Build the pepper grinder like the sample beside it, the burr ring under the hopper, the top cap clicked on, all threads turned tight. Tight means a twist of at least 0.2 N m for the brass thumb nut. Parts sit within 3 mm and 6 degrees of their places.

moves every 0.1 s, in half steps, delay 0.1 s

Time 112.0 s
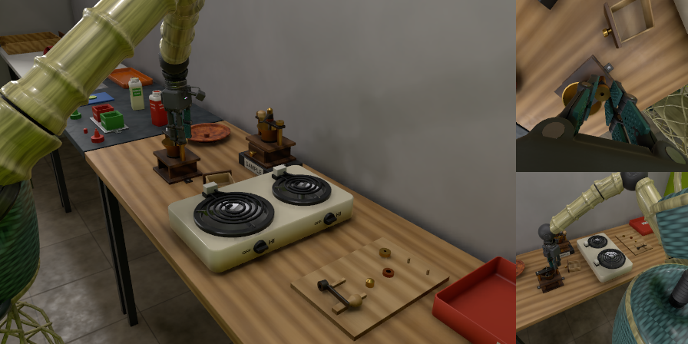C526 R442633572500600500445500417023e461507474

R499496502500526500500
hold
hold
R500500500500500500500
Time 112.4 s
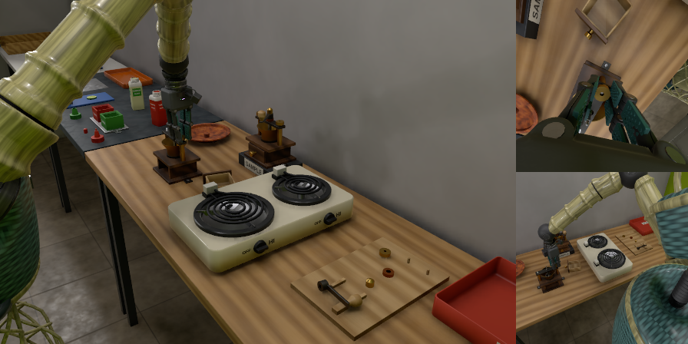C526 R442633571500600500428500430023e459506475

hold
hold
hold
R500500500500498500511
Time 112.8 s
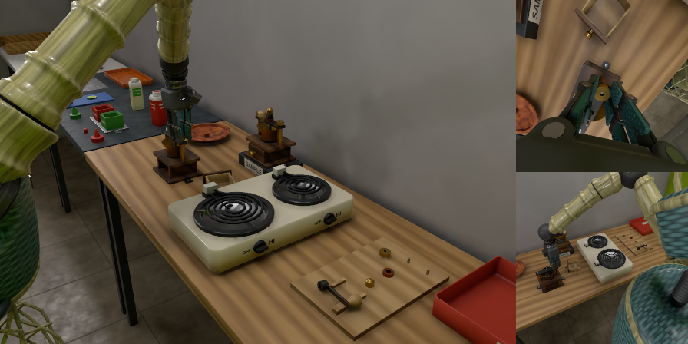C526 R442633571500600500428500430023e459506475

R499498502
hold
hold
R498498499500486500500
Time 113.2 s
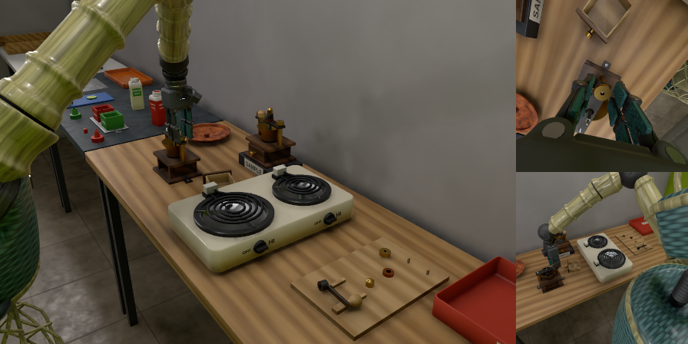C526 R441633572500600500429500430034e459506475

R500498500501444498500
R501500498501408498500
R501502498500392500500
R500502500498390499500
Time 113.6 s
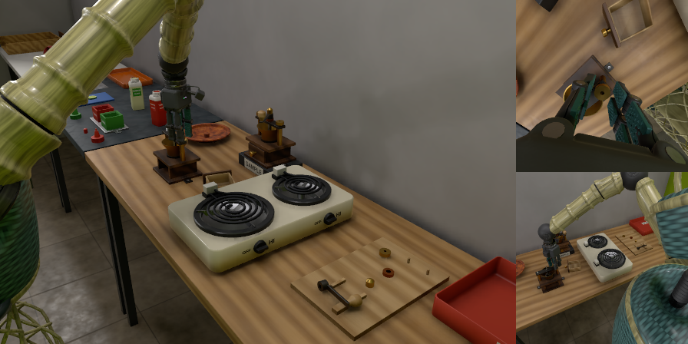C526 R442633572500600500479500402034e469513472

R499500502500390497500
R497500500501390498500
R501500498500390500500
R501502498498390499500
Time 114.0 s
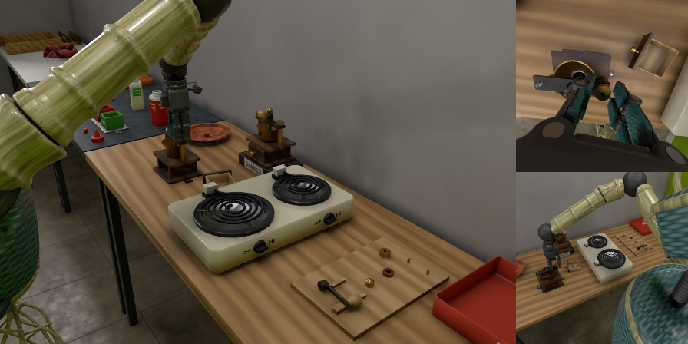C526 R441633572500600500558500418034e480524469

R500500500498390499500
R497500500500390500500
R500500500500392500500
R500502500501394498500
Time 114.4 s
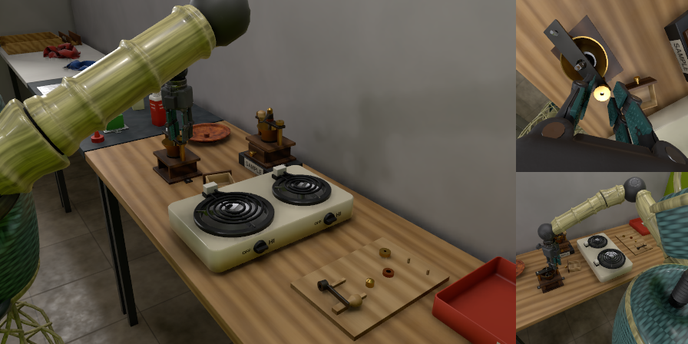C526 R441633572500600500599500486034e487534468

R500500500501394498500
R498500499500394500500
R498500499498394499500
R500502500500394497500
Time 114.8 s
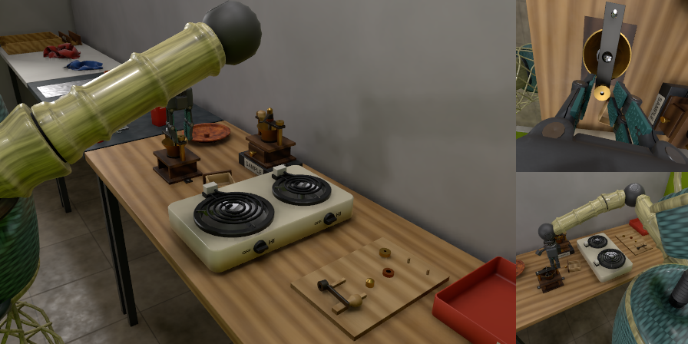C526 R441633572500600500579500561034e491542467

R499500502501396498500
R500500500500396500500
R501500498498394499500
R500500500500394500500
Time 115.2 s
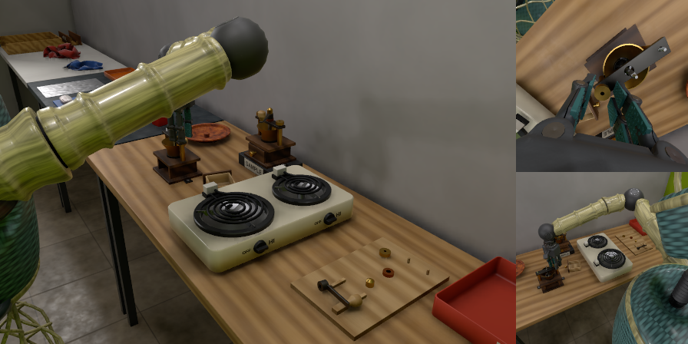C526 R442632572500600500503500600034e494549467

R497500500500394500500
R497502500501394498500
R500500500501396498500
R500500500498396499500
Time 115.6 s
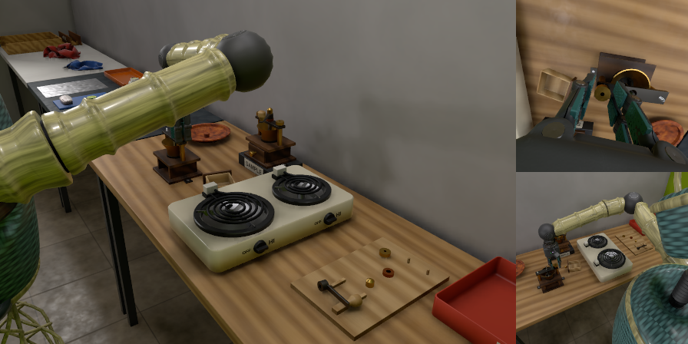C526 R441633572500600501439499579034e496555466

R500500500500394497500
R499500502501394498500
R498500499500394500500
R501500498500394500500
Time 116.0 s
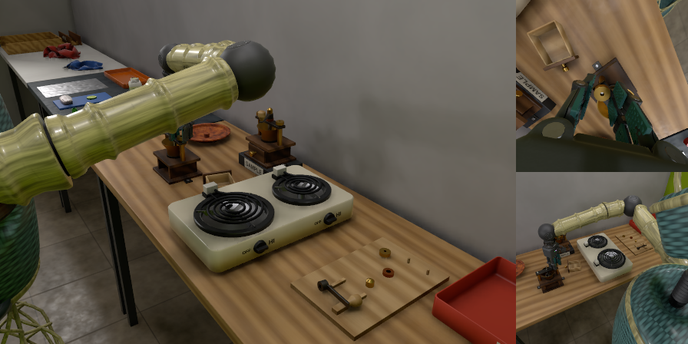C526 R441633572500600500401500512034e498559466

R500500500501412498500
R500502500501452498500
R497500500
hold
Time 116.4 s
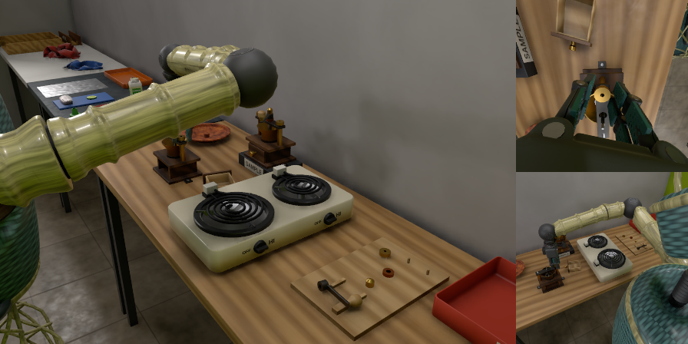C526 R442633572500600501404500471034e498561466

hold
R500500500500500500488
hold
hold
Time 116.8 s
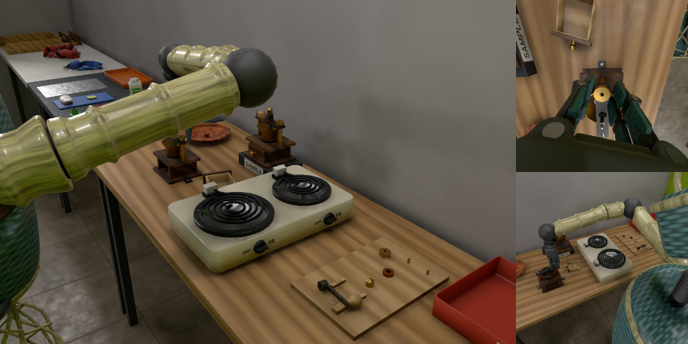C526 R441633572500600501404500471023e498561466

hold
R501500498498516499500
R500500500499556502500
R500500500499592502500
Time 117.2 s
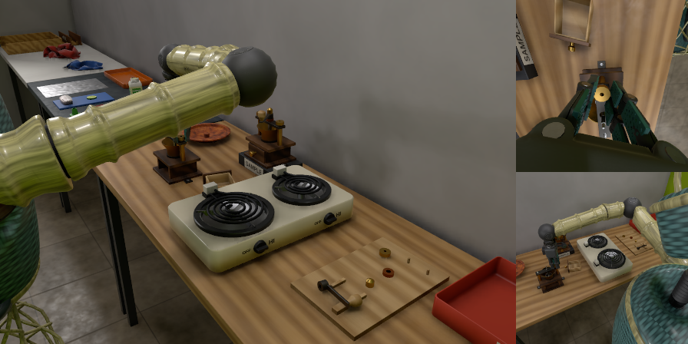C526 R441633572500600500401500489023e498560466

R501500498500604500500e497482497
R501498498500606500500
R501498498499606502500
R501498498499606502500
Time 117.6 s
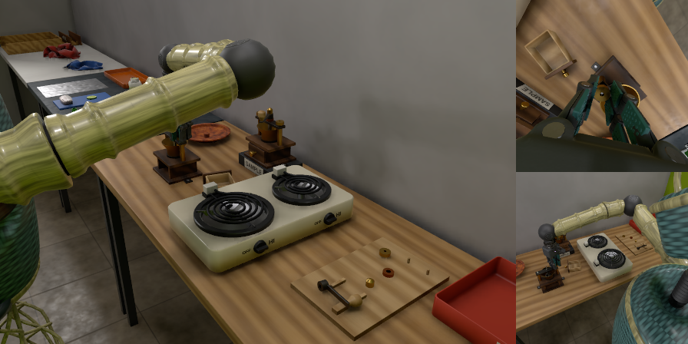C526 R441633572499600500428499569023e497556466

R500498500500606500500
R500498500500606500500
R500498500499606502500
R501498498499606502500
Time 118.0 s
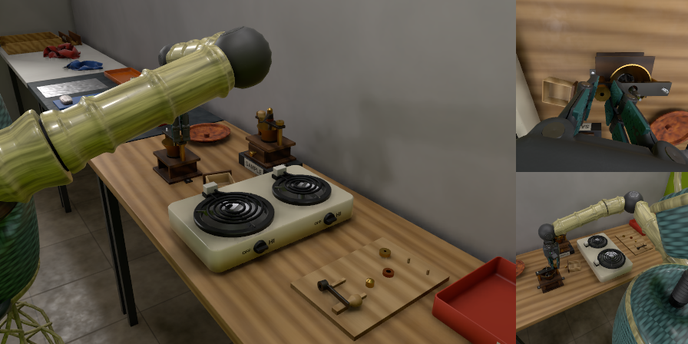C526 R441633572499600500489499599023e495550467

R501498498500606500500
R500498500500606500500e487472503
R500498500499606502500
R500498500499606502500
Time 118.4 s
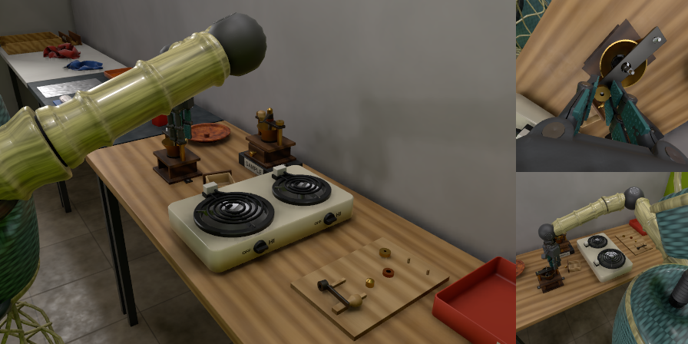C526 R441633572499600500570500571023e492544467

R500498500500606500500
R500498500500606500500
R500496500500606500500
R500496500499606502500
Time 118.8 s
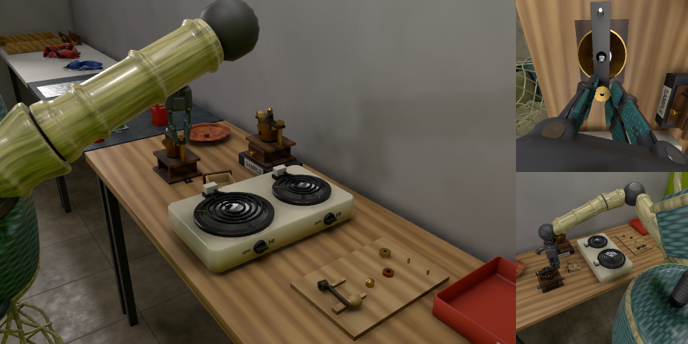C526 R441633572500600500600500510023e488536468

R500496500500606500500
R500496500500608500500
R500496500500610500500
R500496500500612500500
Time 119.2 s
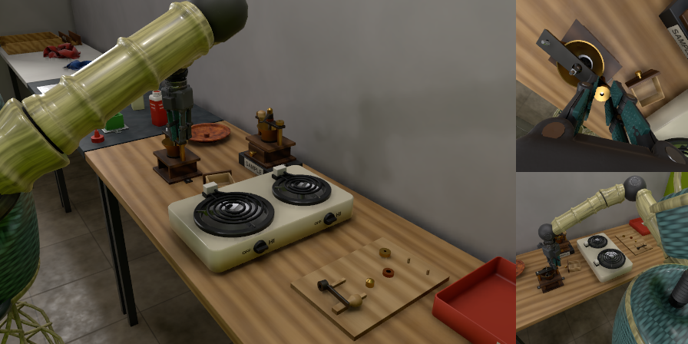C526 R441633572500600500576500435023e482527469

R500496500500612500500
R499496502500610500500
R499498502500610500500
R499498502500610500500
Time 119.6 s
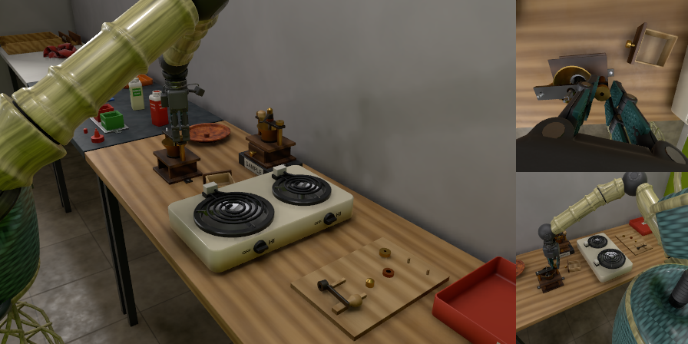C526 R442633572500600500493500400023e474518471

R499496502500610500500
R499496502502612501500
R499496502502590501500
R499496502500546500500
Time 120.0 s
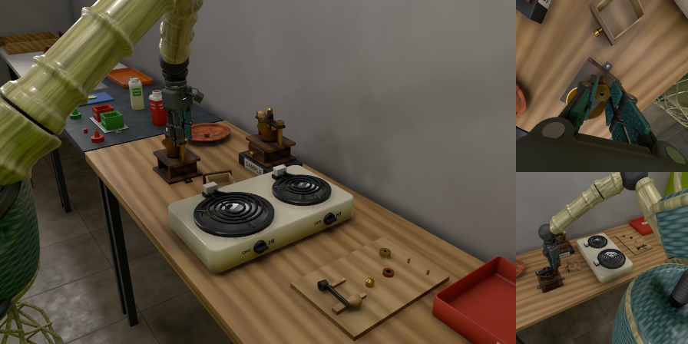C526 R442633571500600501432500426023e463508474

hold
hold
R499498502500500500511
hold
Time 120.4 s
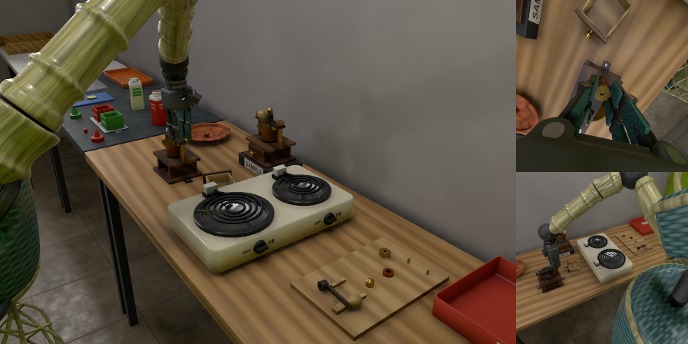C526 R442633572500600500428500431027e462507474

R500500500500498500500
hold
R498500499500494500500
R497500500500458500500
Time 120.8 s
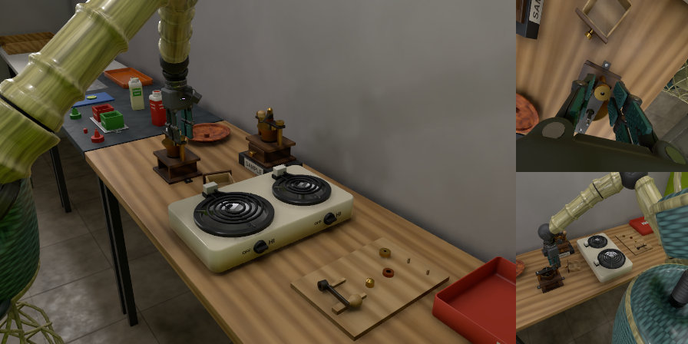C526 R441633572500600500432500427034e462508474

R500500500501416498500
R503502500500394497500e553542486
R501502498498390499500
R498500499498390499500
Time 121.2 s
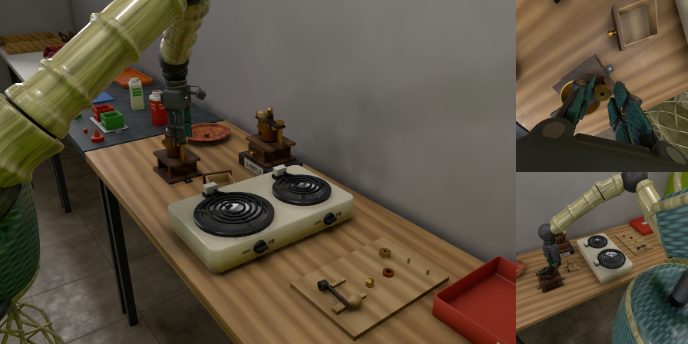C526 R442633572500600500492500400034e473516471

R500500500500390500500
R500500500500388500500
R500502500501388498500
R498500499501390498500
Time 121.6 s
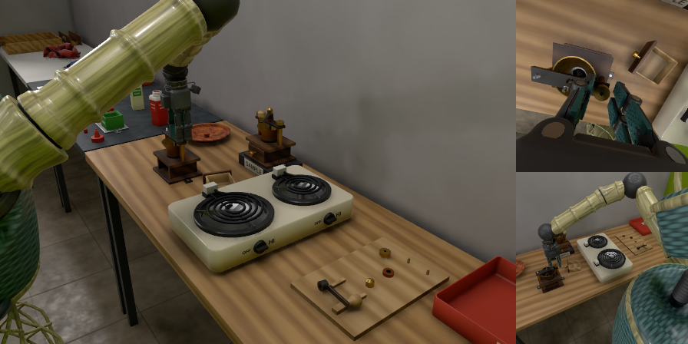C526 R442633572500600500569500427034e482527469

R498500499500390500500
R500500500498392499500
R500502500500394497500
R499500502501394498500
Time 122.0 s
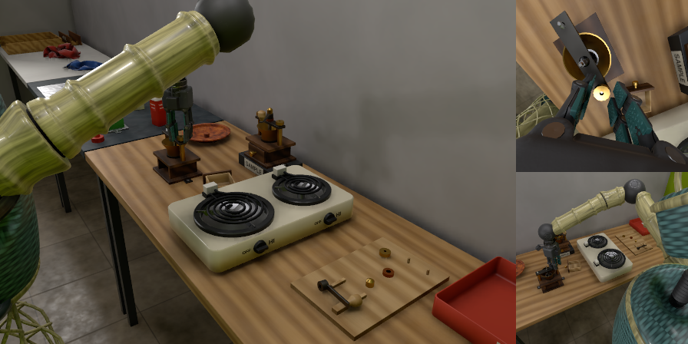C526 R442633572500600500600500500034e488536468

R498500499500394500500
R500500500500394500500
R500500500500394500500
R498500499498396499500
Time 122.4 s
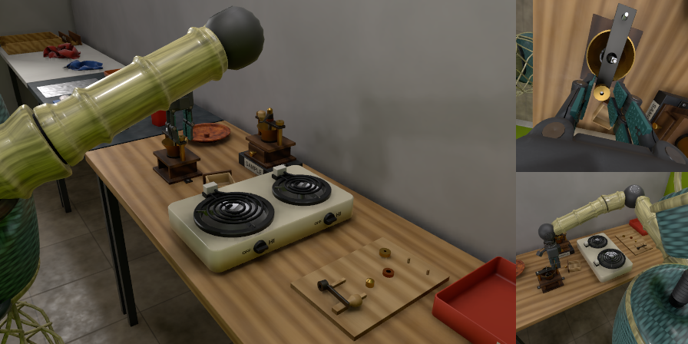C526 R441633572499600500570500571034e492544467

R500500500500396497500
R500502500501394498500
R500500500500394500500
R498500499500394500500
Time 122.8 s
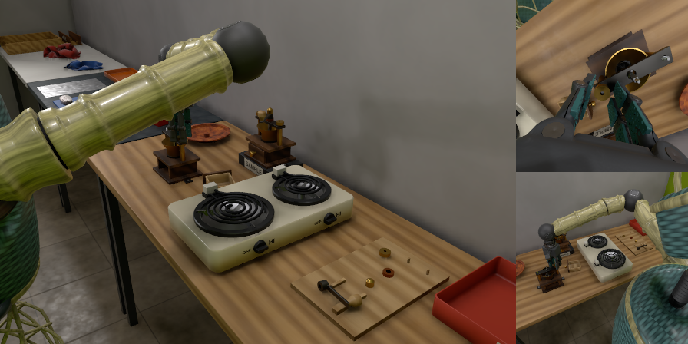C526 R442633572500600500499500600034e495551466

R499500502501394498500
R500500500500394497500
R498500499498396499500
R500500500500396500500
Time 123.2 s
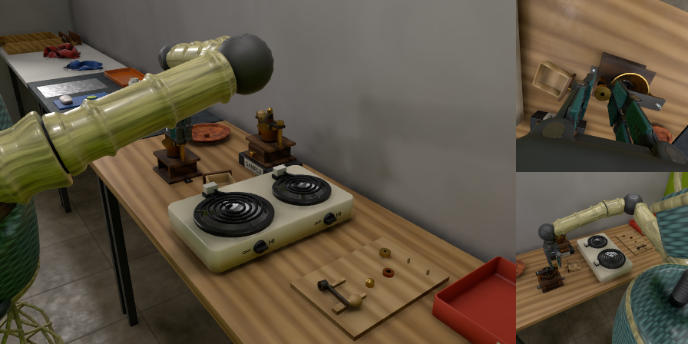C526 R441633572500600500429500570034e497556466

R500500500501394498500
R500502500501394498500
R498500499500394500500
R499500502500402500500
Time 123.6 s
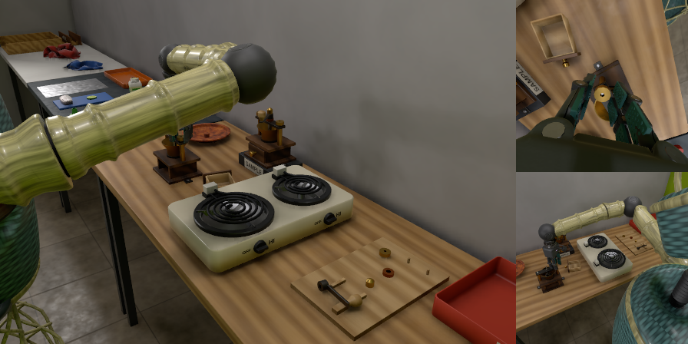C526 R441633572499600500400500498034e498560466

R500500500501438498500
hold
hold
hold
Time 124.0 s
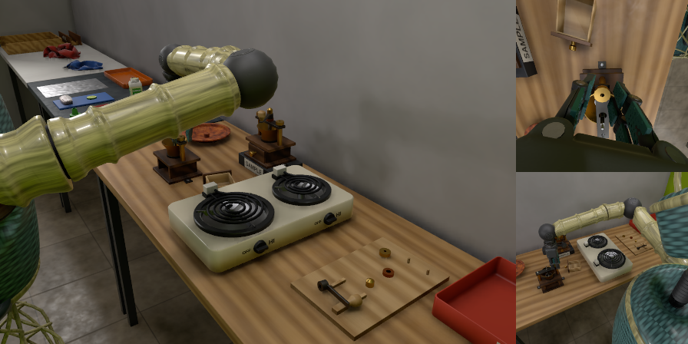C526 R442633572500600501404500471034e498562466

R499500502498500499487
hold
R500500500500500500500
R501500498
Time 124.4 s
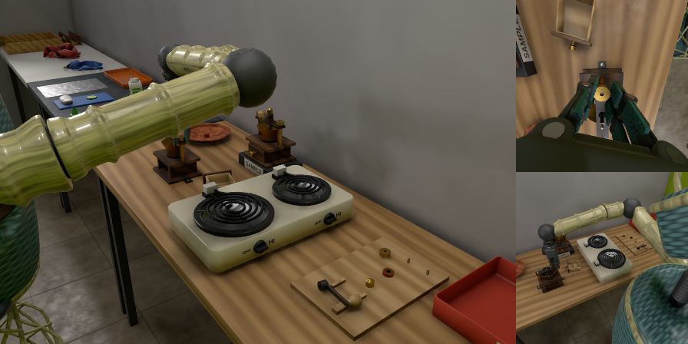C526 R441633572500600500404500471023e498561466

R501500498500508500500
R501500498500544500500
R501500498499582502500e497490500
R501500498499602502500
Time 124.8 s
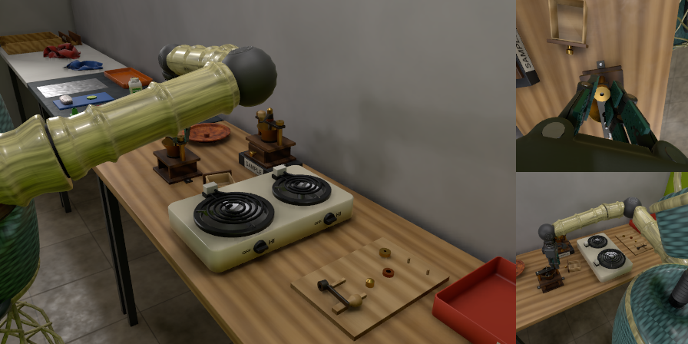C526 R441633572500600500401500511023e498560466

R501500498500608500500
R501500498500608500500
R501500498499608502500
R501500498499608502500e494482501
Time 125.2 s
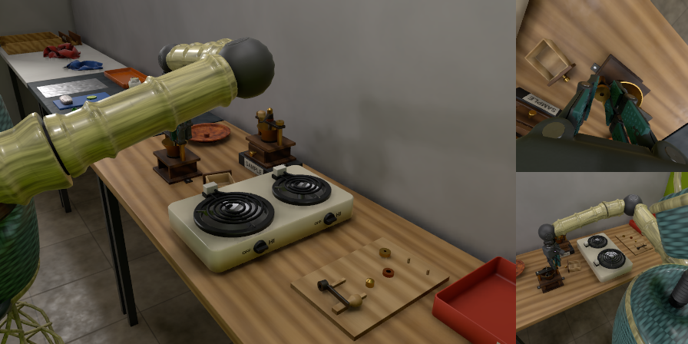C526 R441633572500600500431499572023e496555466

R501500498500606500500
R501500498500606500500
R501500498499608502500
R501500498499608502500
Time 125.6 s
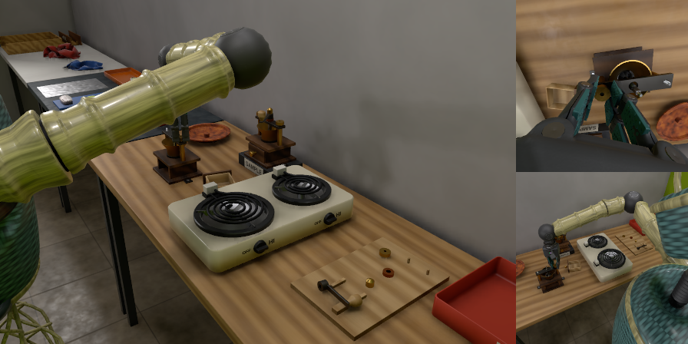C526 R441633572500600500502500600023e495550467

R500498500500608500500
R500498500500608500500
R500498500499606502500
R500498500499606502500
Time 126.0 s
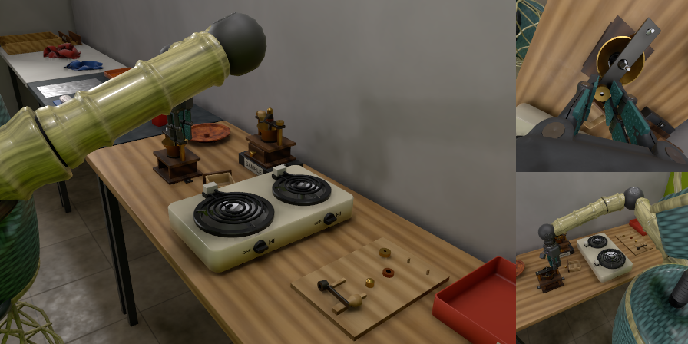C526 R441633572499600500573500568023e492544467

R500498500500606500500
R500498500500606500500
R500498500500606500500
R500498500500606500500
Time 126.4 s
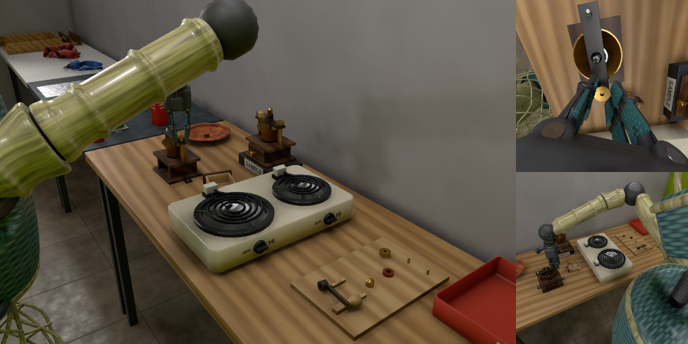C526 R441633572500600500600500496023e488536468

R500498500500608500500
R500496500499610502500
R500496500499612502500
R500496500500612500500
